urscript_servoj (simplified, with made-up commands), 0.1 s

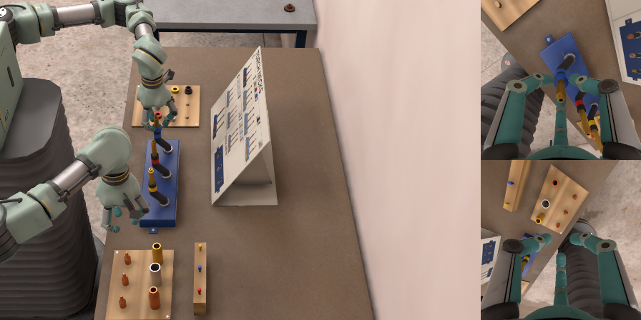R joints 112 63 -100 114 -116 117 11, 423 -337 258, 0 0 -100, -100 0 0, 34, tips 0 -26 147, 22 13 146, -22 13 146. L joints 85 29 -84 108 -133 117 39, 466 103 157, 1 1 -100, 100 1 1, 30, tips 0 24 146, 19 -11 146, -20 -11 146. Torso joints 335. Base. Camera 627 -1221 1375, 5 69 -72, 100 -3 3
right: servoj([1.9506, 1.1065, -1.7369, 1.9844, -2.0299, 2.0409, 0.1930])
right: rq_move(193)
right: set_thumb([0.000, -0.026, 0.147])
right: set_index([0.022, 0.013, 0.146])
right: set_middle([-0.022, 0.013, 0.146])
left: servoj([1.4829, 0.5067, -1.4631, 1.8776, -2.3195, 2.0369, 0.6866])
left: rq_move(201)
left: set_thumb([0.000, 0.024, 0.146])
left: set_index([0.019, -0.011, 0.146])
left: set_middle([-0.020, -0.011, 0.146])
set_torso([0.335])
set_base([0.000, 0.000, 0.0000])

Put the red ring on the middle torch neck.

right: servoj([1.9509, 1.1072, -1.7368, 1.9853, -2.0300, 2.0409, 0.1933])
right: set_thumb([0.000, -0.025, 0.146])
right: set_index([0.022, 0.012, 0.146])
left: servoj([1.5586, 0.5185, -1.4413, 1.8829, -2.2673, 2.0914, 0.6700])
left: rq_move(195)
left: set_thumb([0.000, 0.025, 0.146])
left: set_index([0.021, -0.013, 0.146])
left: set_middle([-0.021, -0.011, 0.146])
